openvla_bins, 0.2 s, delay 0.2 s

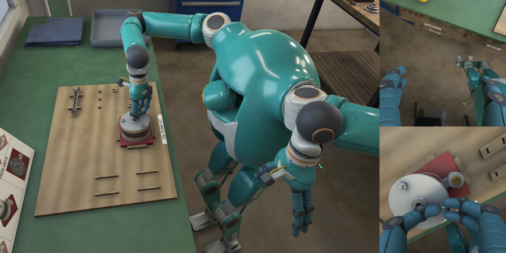R -181 -47 1087, -7 72 69, 30 -64 70, 4, tips 0 -12 130, 12 9 131, -12 10 131. L 196 162 656, -8 72 69, -43 -65 63, 126, tips 0 75 145, 12 -74 147, -12 -74 147. Base. Camera 822, 7 -72 -69

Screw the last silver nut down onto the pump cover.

128 128 128 128 128 128 0 128 134 125 128 128 126 128 127 126 128 128 128 128 128 128 255 128 128 128 128 128 128 128 128 128 128 128 128
